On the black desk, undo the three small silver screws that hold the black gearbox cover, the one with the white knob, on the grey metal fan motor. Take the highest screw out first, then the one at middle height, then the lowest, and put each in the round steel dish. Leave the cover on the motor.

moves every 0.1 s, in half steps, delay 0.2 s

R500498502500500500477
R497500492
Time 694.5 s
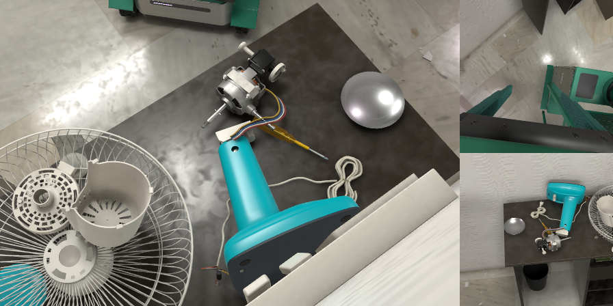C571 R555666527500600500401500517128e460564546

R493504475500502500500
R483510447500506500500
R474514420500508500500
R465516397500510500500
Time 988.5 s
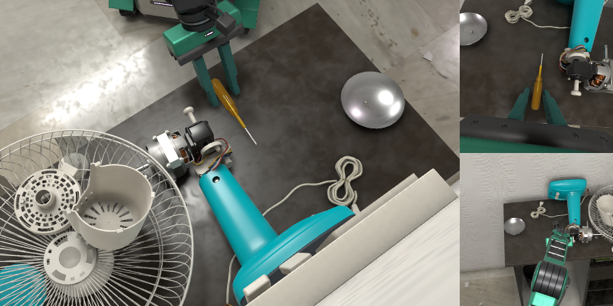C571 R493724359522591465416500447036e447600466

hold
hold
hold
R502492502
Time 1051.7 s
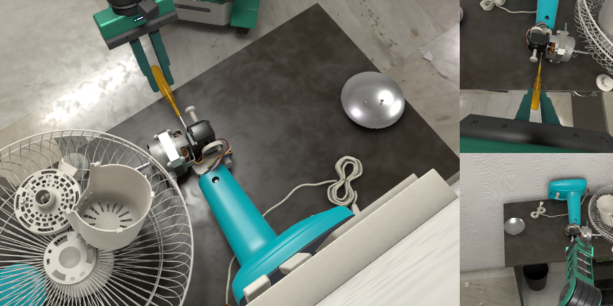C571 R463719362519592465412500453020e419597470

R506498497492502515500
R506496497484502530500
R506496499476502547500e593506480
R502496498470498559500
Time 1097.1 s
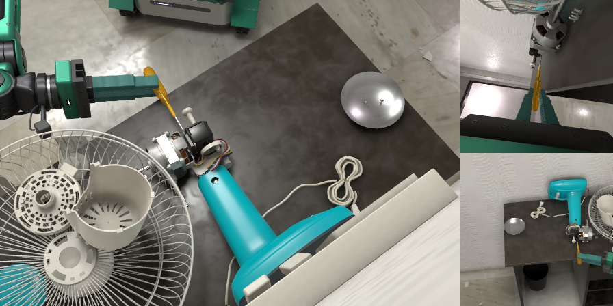C571 R461718361598516515485599491017e384688451

R504496503
hold
hold
R503496504
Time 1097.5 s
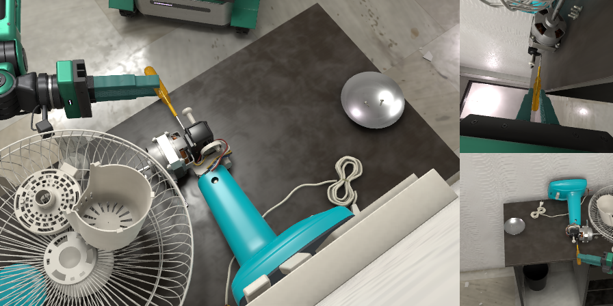C571 R462718362597516516485599492017e385688450

R504496503
R506496501
R506496501
R508496499
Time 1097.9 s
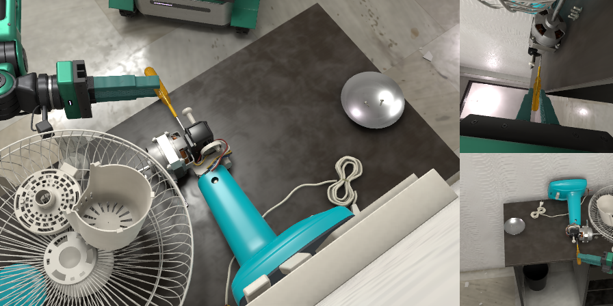C571 R462718361597516516485599491017e385689450

hold
hold
hold
R508496499492502515500
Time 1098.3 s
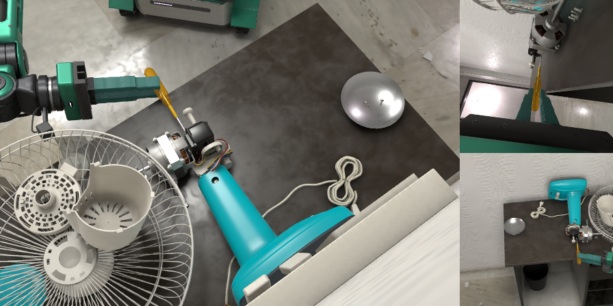C571 R462718361597516517485599491017e386689450

R508496499484502528500
R508496497476502541500e522414485
R508498497472502547500e534388486
R506496497471502549500e548368490
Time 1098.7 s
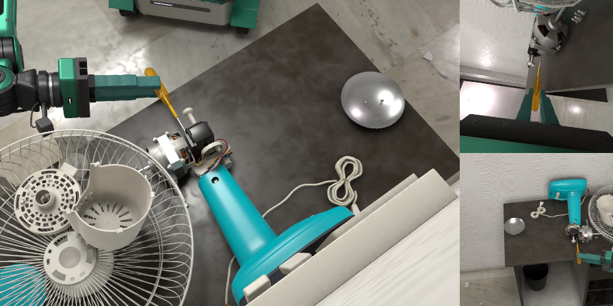C571 R462718361594530515473595484017e385675450

R507496495471502551500e567356495
R507498495471500551500e587358499
R507498495471500551500
R507498495469500552500
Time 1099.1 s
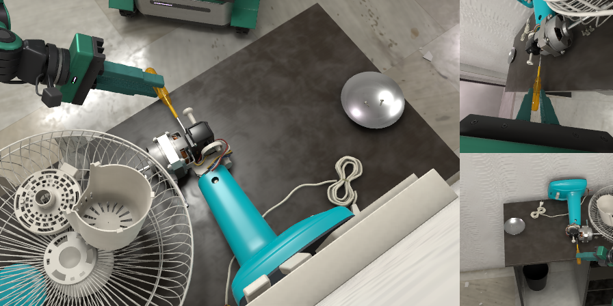C571 R462718361579562505443575467017e395638452

R507498495468502556500
R505496493466502560500e647396534
R505496493461500565500e641410545
R503496490459498567500e627434543
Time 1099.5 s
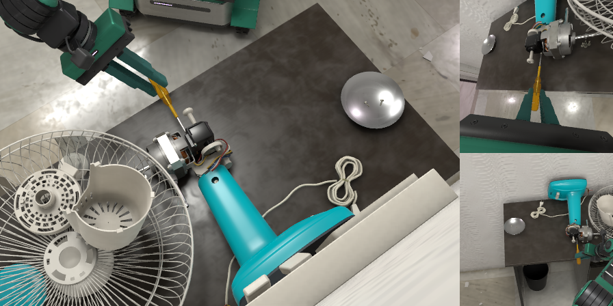C571 R462719361555583491423547456017e415613458

R503496492459498567500e625462535
R503496492459498567500e630486523
R503494492461498567500e636510512
R503494494461498569500e639534498
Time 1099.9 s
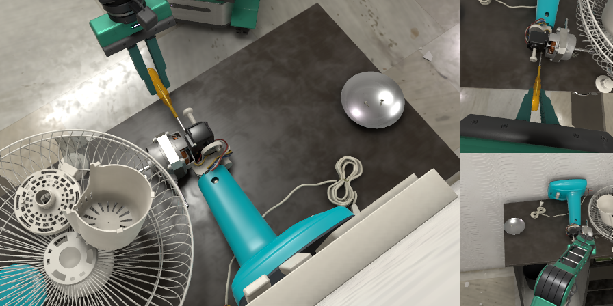C571 R462719361512593467413494451017e443593472

R503494494461498567500
R503494494461496567500
R505492495463496570500
R505494495463498570500
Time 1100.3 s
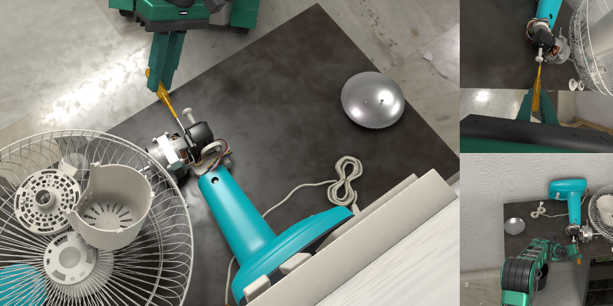C571 R461719360466572439433436463017e478598477

R504494497463498566500
R506494497471496555500
R506494497478496542500
R506494497489496523500
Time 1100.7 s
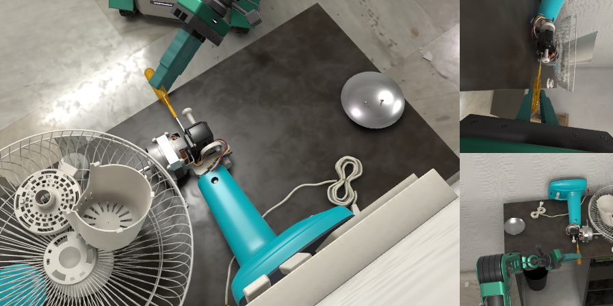C571 R461718360442535427466408482017e501617475

hold
hold
hold
R502498500
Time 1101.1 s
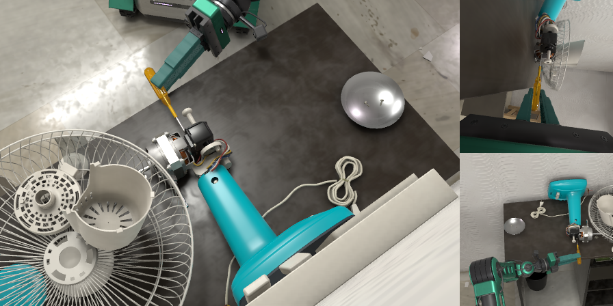C571 R461718360437517424485402491017e510631474

R497498504500496498500
R495498507508496483500
R495500507519498466500
R495500505531500448500e403386503
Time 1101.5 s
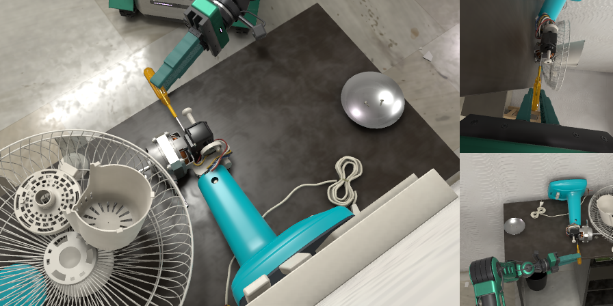C571 R460718360439518423483402490017e508627474

R499500504539500435500
R503496504544500425500
R503500504544500423500
R503496504542498425500
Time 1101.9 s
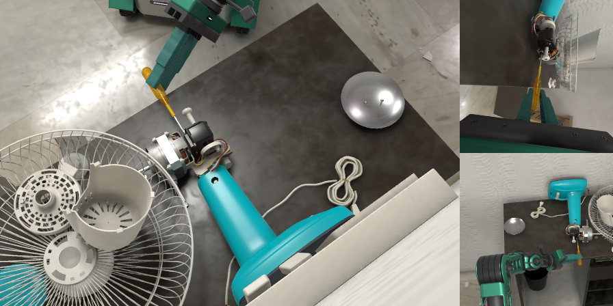C571 R460719361453556432448420470017e483600478

R504496503542498427500
R504496503539498431500
R500496502539498431500
R501496504539498431500
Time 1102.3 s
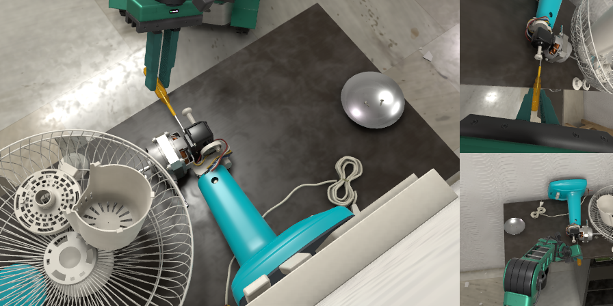C571 R461719361492589455417469453017e453591476

R497498504539500431500
R497498504537500430500
R499498504535498434500
R494500503534500440500
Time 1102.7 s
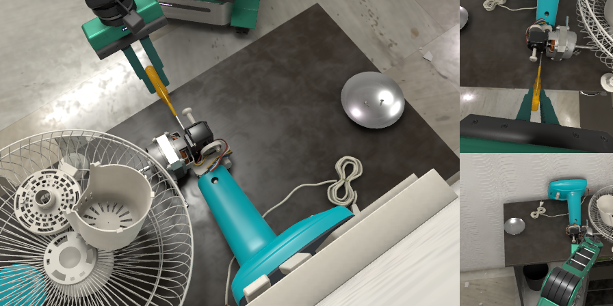C571 R461719362536591481415524452017e422603464

R497498504531500446500
R498498502529500447500
R497500504527500447500
R497502504529502447500
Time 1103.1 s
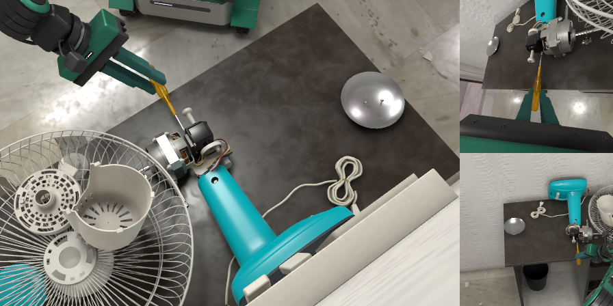C571 R462718362570571501434565462017e395633454

R499500504529502449500e456714478
R499500504529500449500e482704484
R499496506526500453500
R501500506523500461500
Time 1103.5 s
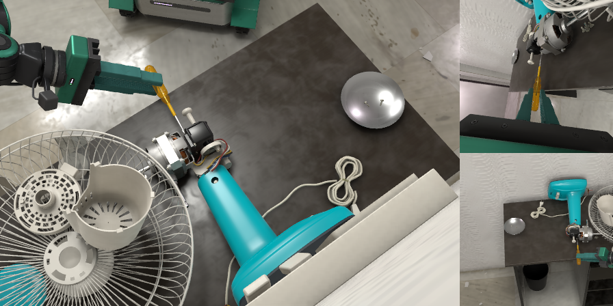C571 R461718362591541512462590479017e381669452

R503500504513500476500
hold
R504494503
hold
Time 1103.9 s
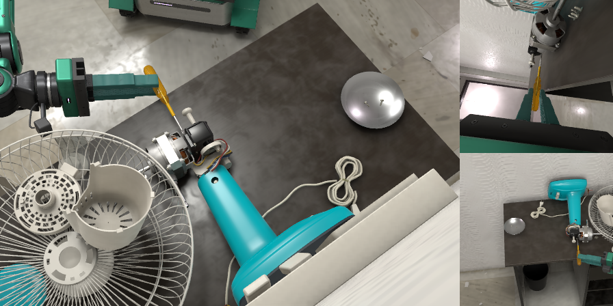C571 R461718362597516516485598492017e382686452

hold
hold
hold
R503496504
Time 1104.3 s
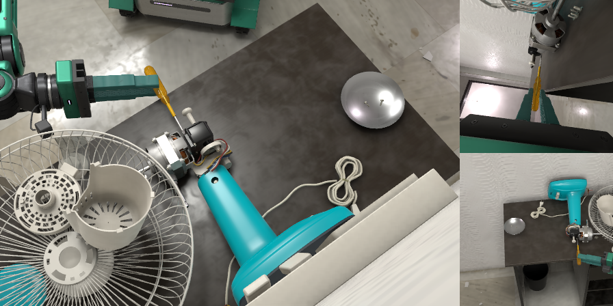C571 R461718362597516516485598492017e383686451

R503496504500498500500
R504496503
hold
R504496503
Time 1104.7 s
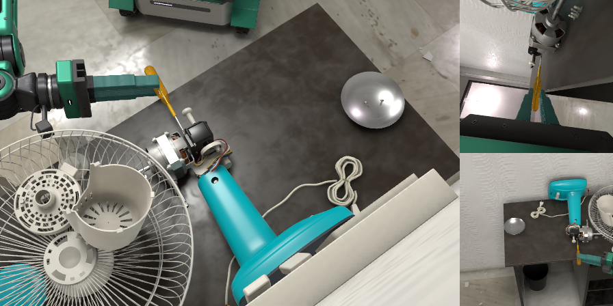C571 R462718361597516517485598492017e384687451

R504496503
R506496501
R506496499
R506496499
